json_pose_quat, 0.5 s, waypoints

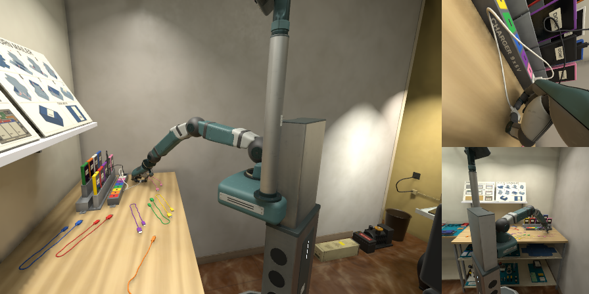R 830 91 -1, 30 -36 -88, 77 63 0, 1, tips 17 35 106, 18 58 107, 6 44 66. Base. Camera -344 781 501, 61 -77 -20, -78 -62 3
{"arm": {"position": [0.830, 0.091, -0.001], "rotation": [0.218, 0.416, 0.877, -0.103], "gripper": 0.001, "thumb": [0.017, 0.035, 0.106], "index": [0.018, 0.058, 0.107], "middle": [0.006, 0.044, 0.066]}, "base": [0.000, 0.000, 0.000]}

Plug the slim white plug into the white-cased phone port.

{"arm": {"position": [0.831, 0.089, 0.038], "rotation": [0.216, 0.418, 0.876, -0.102], "gripper": 0.000, "thumb": [0.019, 0.049, 0.099], "index": [0.021, 0.045, 0.099], "middle": [0.006, 0.045, 0.063]}}
